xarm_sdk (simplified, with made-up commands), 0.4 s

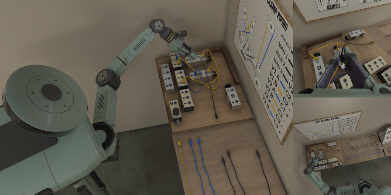R 836 285 197, 51 -54 -67, -71 -71 3, 11. Base. Camera 244 -646 1326, 19 58 -80, 88 -45 -12
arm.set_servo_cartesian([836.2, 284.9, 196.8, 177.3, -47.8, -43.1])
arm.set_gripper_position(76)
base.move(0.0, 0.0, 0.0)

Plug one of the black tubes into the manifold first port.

arm.set_servo_cartesian([766.6, 387.9, 174.9, 175.9, -56.5, -25.5])
arm.set_gripper_position(0)
base.move(0.0, 0.2, 0.0)
